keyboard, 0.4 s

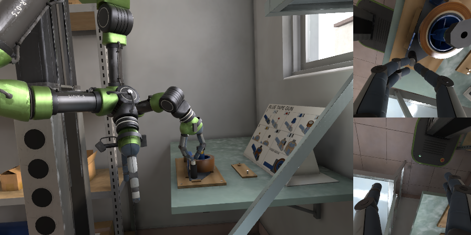R -133 232 586, 0 100 0, -30 0 96, 126, tips 0 -75 146, 12 74 147, -12 74 147. L 49 236 848, 0 100 1, 95 0 31, 7, tips 0 12 145, 12 -12 146, -12 -11 146. Base. Camera 338, -1 10 100, 100 6 0

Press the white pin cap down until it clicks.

R> a1 L> f6 w1 z17 thumb 0 2 0 index 0 -1 0 middle 0 -1 0
